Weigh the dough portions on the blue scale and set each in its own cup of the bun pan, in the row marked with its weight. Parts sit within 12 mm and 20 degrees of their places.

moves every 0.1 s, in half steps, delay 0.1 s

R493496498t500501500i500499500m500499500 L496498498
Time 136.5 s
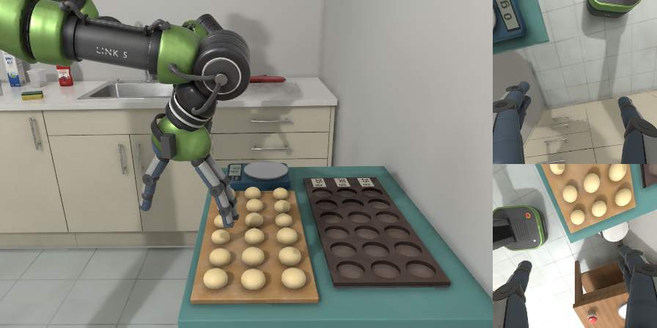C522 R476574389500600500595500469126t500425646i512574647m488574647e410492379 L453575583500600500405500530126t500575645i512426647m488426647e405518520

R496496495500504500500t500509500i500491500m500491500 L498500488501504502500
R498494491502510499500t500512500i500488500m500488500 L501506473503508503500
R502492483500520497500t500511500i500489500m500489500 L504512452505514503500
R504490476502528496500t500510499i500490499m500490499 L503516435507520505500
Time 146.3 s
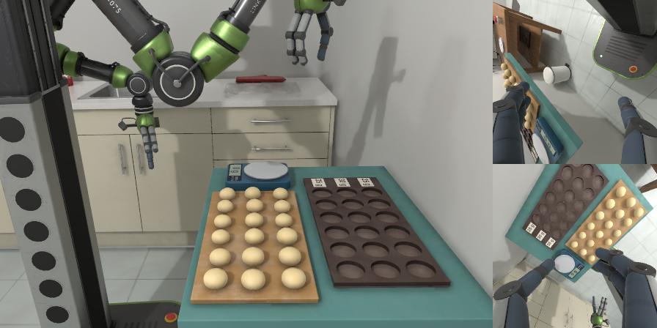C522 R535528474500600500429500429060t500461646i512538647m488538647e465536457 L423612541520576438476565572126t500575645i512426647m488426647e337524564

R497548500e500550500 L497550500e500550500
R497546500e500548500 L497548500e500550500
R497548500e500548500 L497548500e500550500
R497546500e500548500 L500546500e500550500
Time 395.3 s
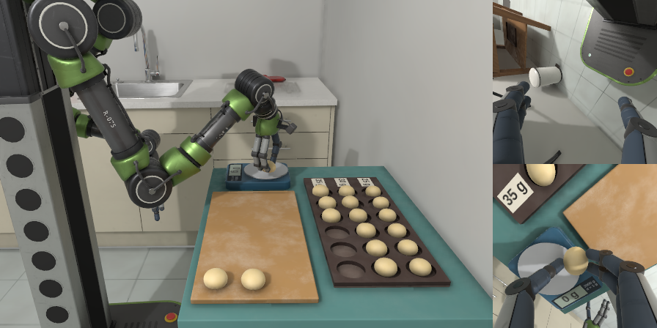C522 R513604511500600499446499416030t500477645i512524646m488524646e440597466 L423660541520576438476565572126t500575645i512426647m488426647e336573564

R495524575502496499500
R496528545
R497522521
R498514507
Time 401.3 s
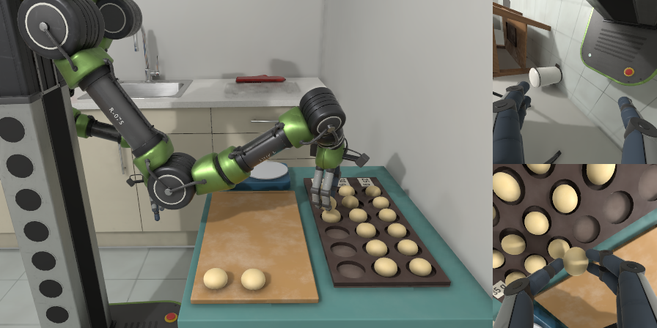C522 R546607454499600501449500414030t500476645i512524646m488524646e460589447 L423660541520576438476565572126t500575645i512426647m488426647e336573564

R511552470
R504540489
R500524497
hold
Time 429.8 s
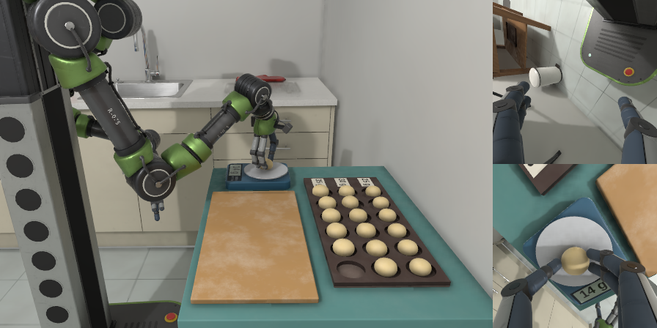C522 R513608524500600500448500414036t500472645i512525646m488526646e440596470 L423660542520576438476565572126t500575645i512426647m488426647e336573564

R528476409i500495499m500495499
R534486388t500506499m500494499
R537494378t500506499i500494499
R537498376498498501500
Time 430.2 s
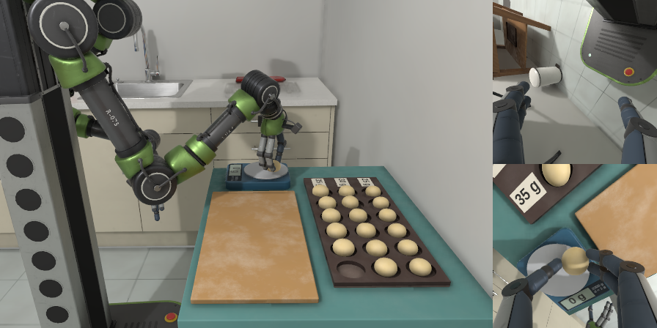C522 R519605506500600501448501415034t500473645i512524646m488525646e442596465 L423660541520576438476565572126t500575645i512426647m488426647e336573564

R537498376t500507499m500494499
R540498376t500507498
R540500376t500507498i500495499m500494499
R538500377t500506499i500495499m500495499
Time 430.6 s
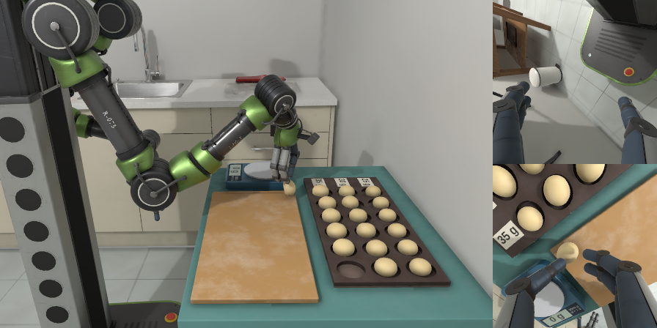C522 R526605483500600500449500414022t500480644i512519646m488519645e446596458 L423660541520576438476565572126t500575645i512426647m488426647e336573564

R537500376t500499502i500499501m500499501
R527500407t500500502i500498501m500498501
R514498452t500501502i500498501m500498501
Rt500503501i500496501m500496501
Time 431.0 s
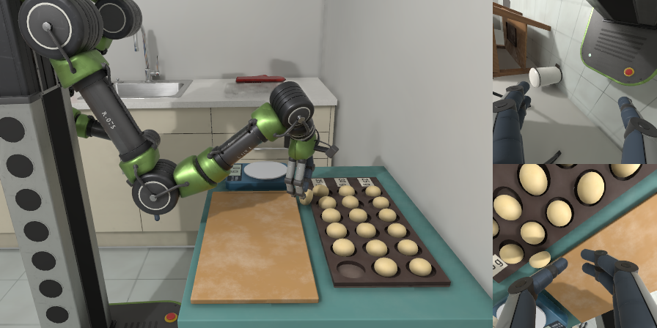C522 R532605466499600501449500414018t500481645i512517646m488517646e450594452 L423660541520576438476565572126t500575645i512426647m488426647e336573564

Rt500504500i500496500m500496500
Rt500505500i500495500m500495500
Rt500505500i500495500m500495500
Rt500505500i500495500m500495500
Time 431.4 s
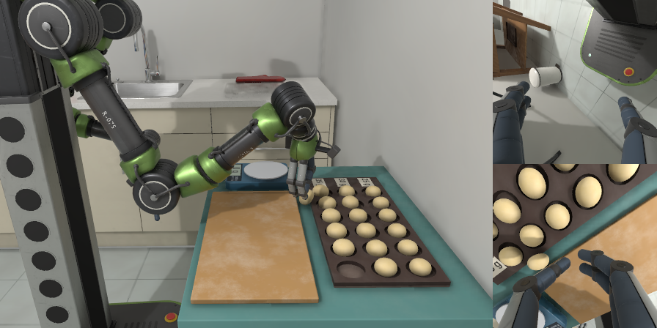C522 R532605466500600500449500414010t500486646i512512647m488513646e450594452 L423660541520576438476565572126t500575645i512426647m488426647e336573564

Rt500505500i500495500m500495500
Rt500505500i500495500m500495500
Rt500497500i500504500m500504500
R498498504499496496500t500487500i500514500m500513500
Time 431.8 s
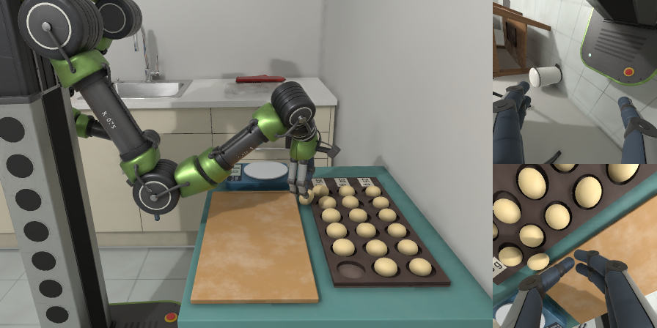C522 R532605466500600500449500414000t500491646i512507647m488508647e450594452 L423660541520576438476565572126t500575645i512426647m488426647e336573564

R498498510499492490500t500478500i500522500m500522500
R494500518496484483500t500474500i500527500m500527500
R494500524495480478500t500480500
R493500529493476472500
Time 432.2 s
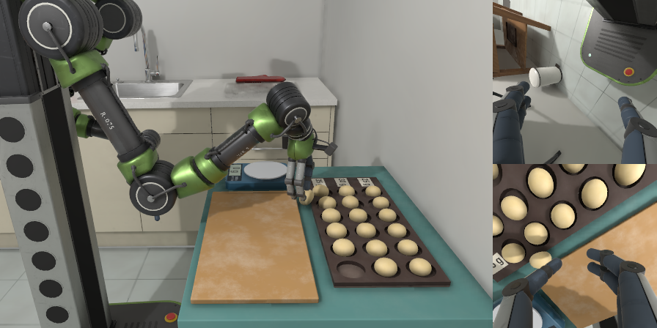C522 R532605469509600498456502410051t500465646i512533647m488533647e446596453 L423660541520576438476565572126t500575645i512426647m488426647e336573564

R493502532493474470500
R494504534494472468500i500502500
R494504534494472468500
R494506534493472467500
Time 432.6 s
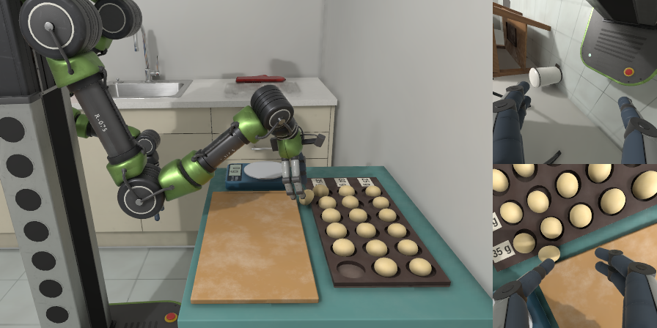C522 R531606475528596497473505404060t500460646i512538647m488538647e438599455 L423660541520576438476565572126t500575645i512426647m488426647e336573564

R493508532493472467500
R493510532493472467500
R494510531494472468500
R493512529493474470500
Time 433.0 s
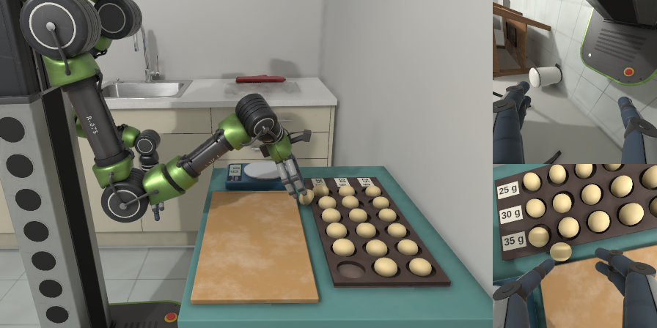C522 R531607480546589499489505401061t500460646i512538647m488538647e430600455 L423660541520576438476565572126t500575645i512426647m488426647e336573564

R495512525494476471500
R495512522494480477500
R497510518496484483500
R497506513497488487500
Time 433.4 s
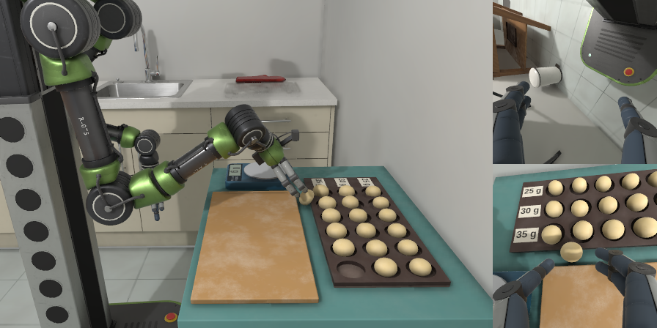C522 R531609485561579504506501400061t500460646i512538647m488538647e421602454 L423660541520576438476565572126t500575645i512426647m488426647e336573564

R498506507499492490500
R498502504501494494500
hold
hold
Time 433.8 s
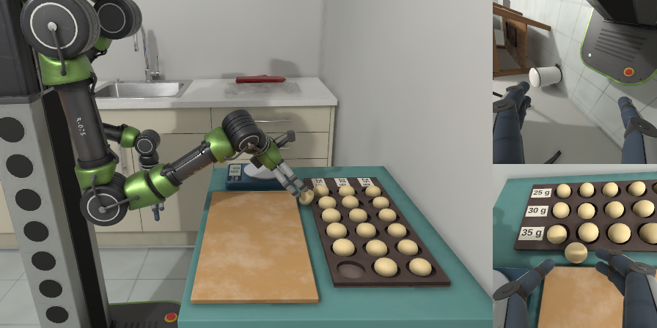C522 R530610486564577506510500400061t500460646i512538647m488538647e419602454 L423660541520576438476565572126t500575645i512426647m488426647e336573564

hold
R507514499t500505500i500495500m500495500
R514526501
R520534502t500505500i500495500m500495500
R523534502t500501500i500499500m500499500
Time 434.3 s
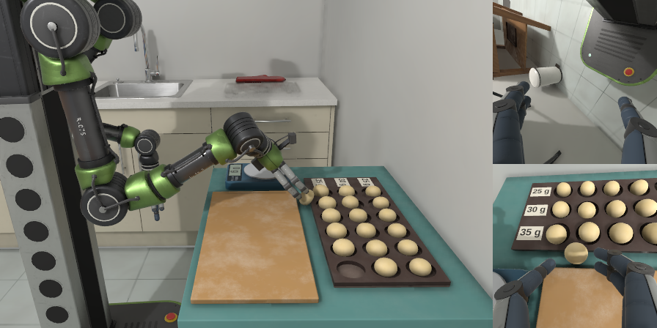C522 R532613486564577507510500400053t500464646i512534647m488535647e419602454 L423660541520576438476565572126t500575645i512426647m488426647e336573564

R521530501t500505499i500496499m500496499
R518524500t500503500i500498500m500497500
R511514501t500504499i500497499
R506508501t500501500i500500501m500500501
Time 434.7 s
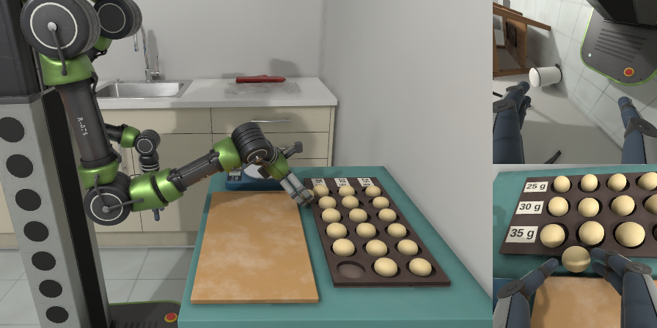C522 R536618487564577507510500400047t500468645i512532646m488532646e421602454 L423660541520576438476565572126t500575645i512426647m488426647e336573564

Rt500499500i500499500
Rt500499500
R500500500m500499500
hold
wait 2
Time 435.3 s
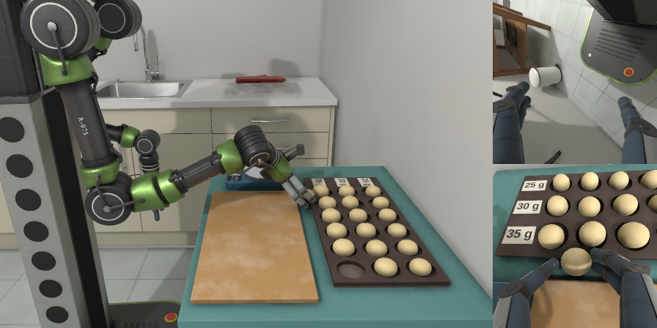C522 R537619487564577507510500400046t500468645i512531647m488531647e421602454 L423660541520576438476565572126t500575645i512426647m488426647e336573564

hold
Rt500504500i500495500m500494499
hold
Rt500504500i500495500m500494500
Rt500501500i500495500m500499500
Ri500499500
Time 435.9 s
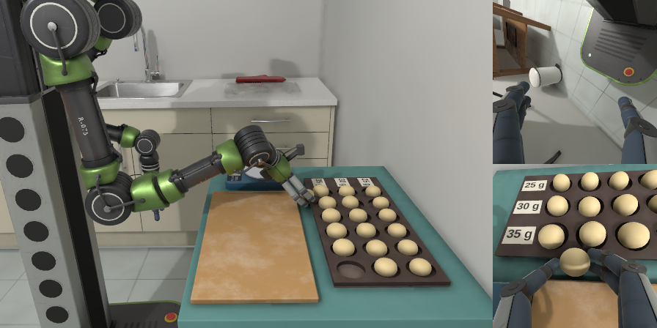C522 R537619487564577507510500400039t500471645i512527647m488527647e421602454 L423660541520576438476565572126t500575645i512426647m488426647e336573564

Rt500504499i500498499m500497499
Rt500508499i500496499m500495499
Rt500509498i500494499m500493499
R499492498
R499478498t500508498i500492498m500492498
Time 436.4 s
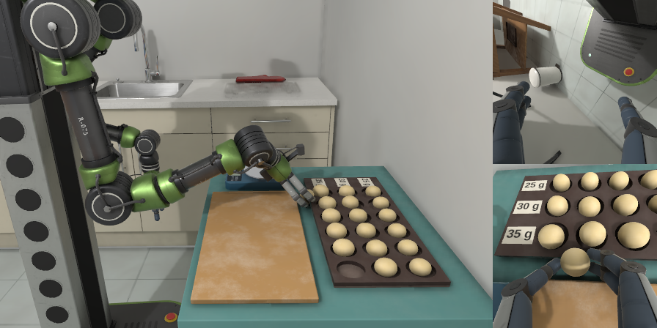C522 R537619487564577507510500400036t500473645i512525647m488526647e421602454 L423660541520576438476565572126t500575645i512426647m488426647e336573564

R503456487500504503500
R506434469501508507500t500508498
R511430441503514516500
R515446412505520525500
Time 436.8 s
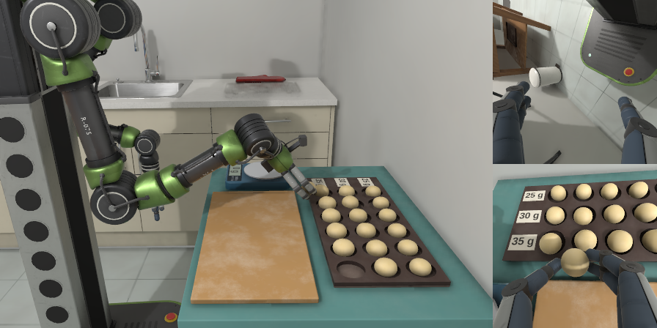C522 R537609482561579504506501400033t500474645i512524646m488524646e427601454 L423660541520576438476565572126t500575645i512426647m488426647e336573564

R520466390507526530500
R523484377507528533500
R523492374507530533500
R523496374507530533500
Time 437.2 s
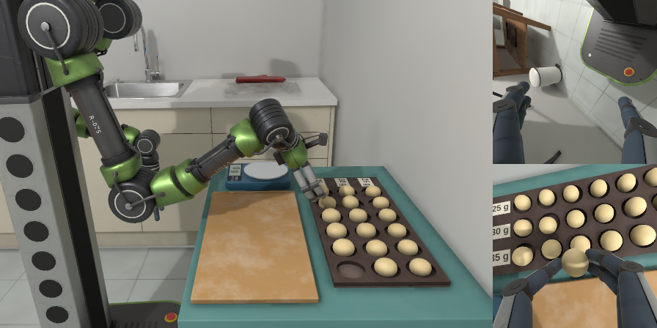C522 R541605460544590500488505401032t500475645i512523646m488524646e440598450 L423660541520576438476565572126t500575645i512426647m488426647e336573564

R521498376507530533500
R523498377505530535500
R523498377505530535500
R523498374507530533500
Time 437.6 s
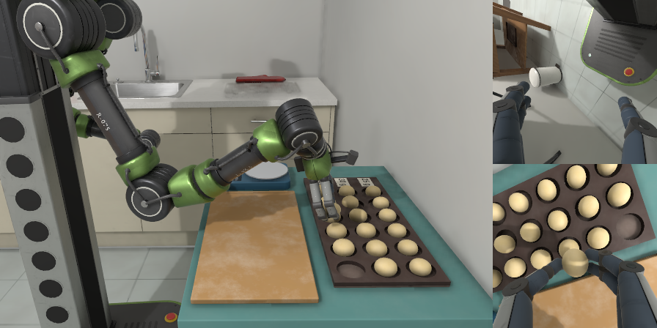C522 R545605440526597498471505404031t500475644i512523646m488524646e450594444 L423660541520576438476565572126t500575645i512426647m488426647e336573564

R522506380506528532500
R520518390506526529500
R515536412504520523500
R508552438503514516500
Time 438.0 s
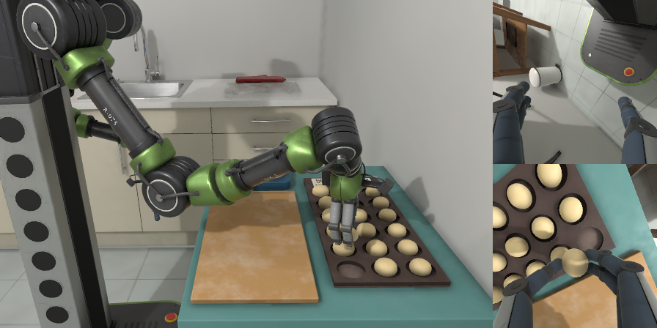C522 R549609417504600500453502412031t500475644i512523646m488523646e464584432 L423660541520576438476565572126t500575645i512426647m488426647e336573564

R503554466499508508500
R500542484
R499524496
R497512500
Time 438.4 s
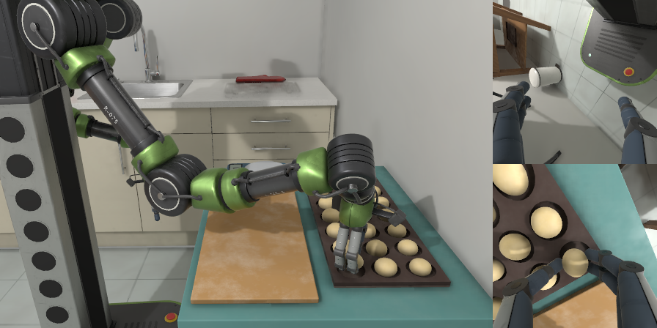C522 R549617412500600500450500414031t500475644i512523646m488523646e464583430 L423660541520576438476565572126t500575645i512426647m488426647e336573564

R498502501
hold
hold
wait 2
R498496504
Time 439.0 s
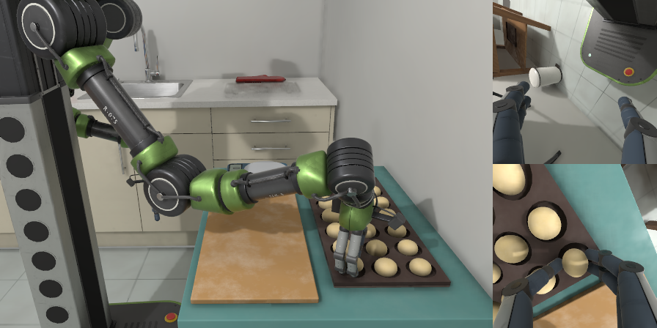C522 R549618412500600499450499414031t500475644i512523646m488523646e464583431 L423660541520576438476565572126t500575645i512426647m488426647e336573564

Ri500495499m500493499
hold
hold
hold
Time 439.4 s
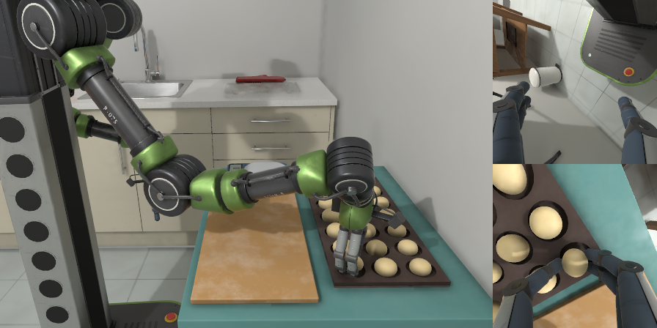C522 R550618413500600499450499414030t500475644i512522646m488523646e464583431 L423660541520576438476565572126t500575645i512426647m488426647e336573564

R496496501t500503499i500498499m500497499
Rt500499500i500501500m500501500
R498494501t500498500i500502500m500502500
R498490501t500497500i500503500m500503500
R498476501500502500500t500497500i500504500m500504500
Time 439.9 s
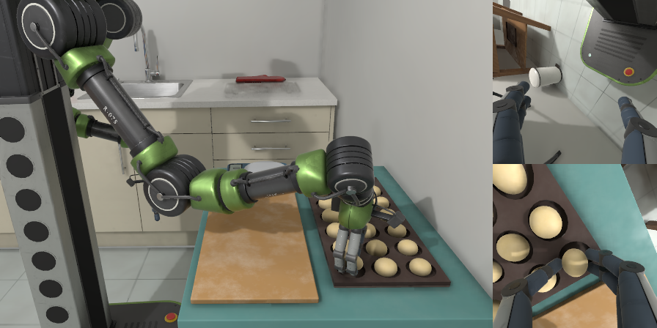C522 R549617413500600499450499414035t500473645i512524646m488525646e464583431 L423660541520576438476565572126t500575645i512426647m488426647e336573564

R498460501500504500500t500492500i500509500m500509500
R498432501500508500500t500484501i500517501m500517500
R498406501500512500500t500481501i500520501m500520500
R497386500500514500500i500516500
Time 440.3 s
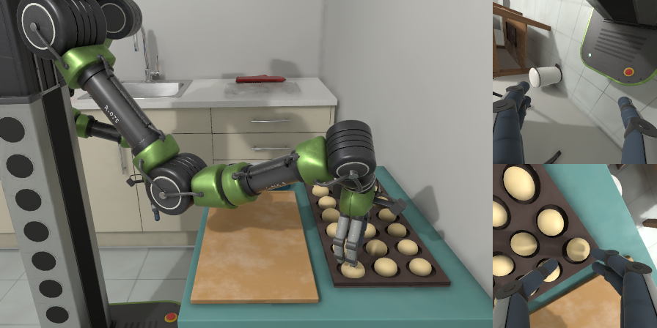C522 R549606413500600499446499416063t500459646i512539647m488539647e466582430 L423660541520576438476565572126t500575645i512426647m488426647e336573564

R497378500500514500500
R498386501500512500500
R497402503501510502500
R497428503501508502500
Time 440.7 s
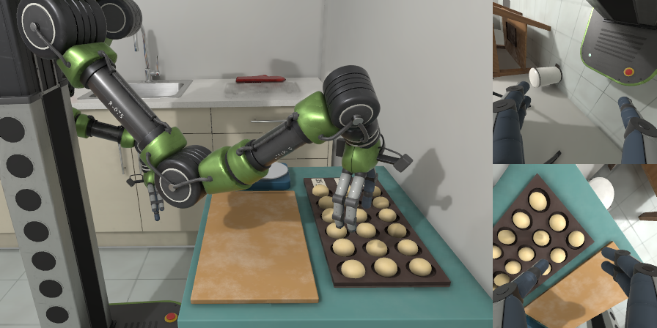C522 R549586413500600499439500421079t500452646i512548646m488547646e472576428 L423660541520576438476565572126t500575645i512426647m488426647e336573564

R497448500
R498472501500504500500
hold
R497496503
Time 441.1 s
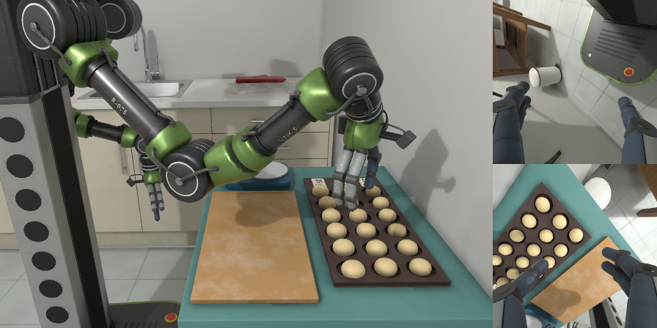C522 R549579413500600500437500422079t500452646i512548646m488548646e474574427 L423660541520576438476565572126t500575645i512426647m488426647e336573564

hold
hold
hold
hold
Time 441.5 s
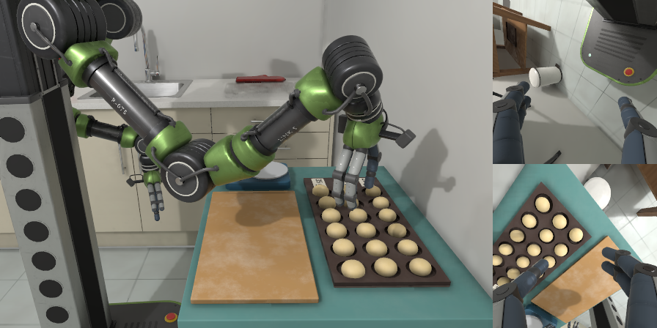C522 R549579413500600500437500422079t500452646i512548646m488548646e474574427 L423660541520576438476565572126t500575645i512426647m488426647e336573564

hold
hold
hold
hold
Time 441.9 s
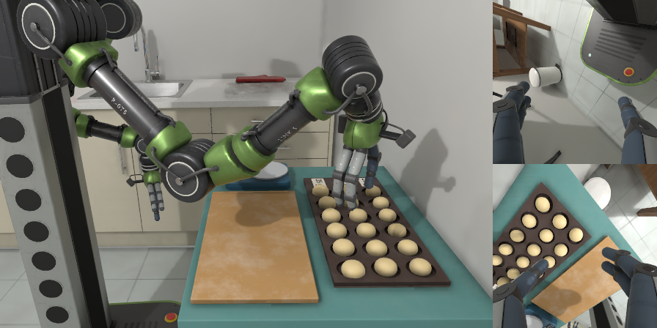C522 R549579413500600500437500422079t500452646i512548646m488548646e474574427 L423660541520576438476565572126t500575645i512426647m488426647e336573564

done
